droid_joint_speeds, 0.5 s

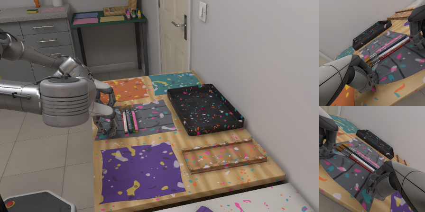R joints 80 51 -85 128 -136 81 -78, 498 -92 820, 1 4 -100, 100 0 1, 3, tips 17 41 134, 25 60 135, 6 60 135, -12 60 131. L joints 40 41 -62 138 19 -102 84, 502 95 815, 0 -5 -100, -100 1 0, 0, tips 19 -51 131, 25 -59 135, 6 -59 134, -11 -56 131. Torso joints 632. Base. Camera 524 -1008 1427, 17 85 -49, 97 -22 -4

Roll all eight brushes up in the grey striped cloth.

[0.01, -0.03, -0.01, 0.02, -0.02, 0.06, 0.02, 0.86, -0.004, -0.013, 0.000, 0.000, 0.013, 0.000, 0.000, 0.016, 0.000, 0.000, 0.014, 0.000, 0.00, 0.00, 0.00, 0.00, 0.00, 0.00, 0.00, 1.00, 0.000, 0.000, 0.000, 0.000, 0.000, 0.000, 0.000, 0.000, 0.000, 0.000, 0.000, 0.000, 0.000, 0.000, 0.000, 0.000]
